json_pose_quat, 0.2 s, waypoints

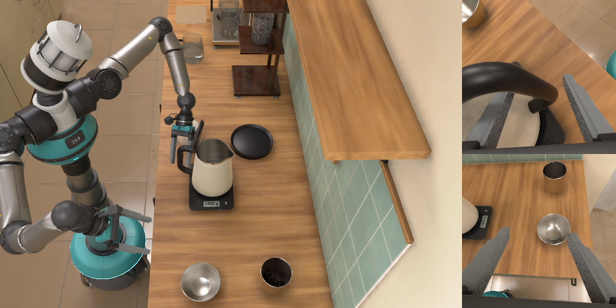R 527 -81 343, 43 58 -69, 70 -70 -16, 77. L 284 264 116, 42 -59 -69, -91 -24 -35, 63. Camera 1018 -351 1386, -39 48 -79, 74 67 4
{"right": {"position": [0.527, -0.081, 0.343], "rotation": [0.215, -0.862, -0.322, -0.329], "gripper": 0.077}, "left": {"position": [0.284, 0.264, 0.116], "rotation": [0.087, 0.686, -0.612, 0.385], "gripper": 0.063}}

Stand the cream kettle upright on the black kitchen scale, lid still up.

{"left": {"position": [0.273, 0.280, 0.134], "rotation": [0.104, 0.713, -0.581, 0.379]}}
